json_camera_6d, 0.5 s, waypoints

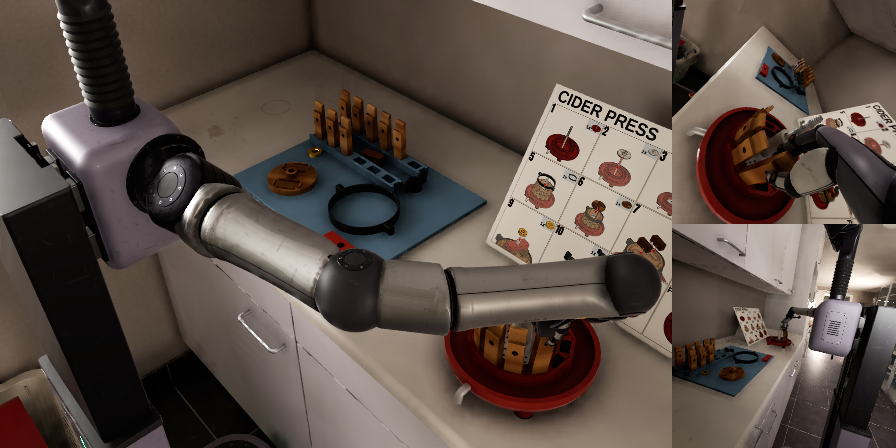R 283 145 972, 0 78 63, -20 -61 76, 10, tips 12 28 104, 20 51 105, 6 50 105, -8 36 47. Base. Camera 868, -7 -78 -63
{"arm": {"position": [0.283, 0.145, 0.972], "rotation": [-0.979, 0.128, -0.158, -0.204, -0.615, 0.762], "gripper": 0.010, "thumb": [0.012, 0.028, 0.104], "index": [0.020, 0.051, 0.105], "middle": [0.006, 0.050, 0.105], "ring": [-0.008, 0.036, 0.047]}, "base": [0.000, 0.000, 0.000]}

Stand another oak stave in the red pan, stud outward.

{"arm": {"position": [0.279, 0.147, 0.973], "rotation": [-0.978, 0.160, -0.132, -0.204, -0.614, 0.762], "gripper": 0.000, "thumb": [0.013, 0.040, 0.100], "index": [0.019, 0.045, 0.103], "middle": [0.005, 0.045, 0.103], "ring": [-0.008, 0.036, 0.047]}, "base": [0.000, 0.000, 0.000]}
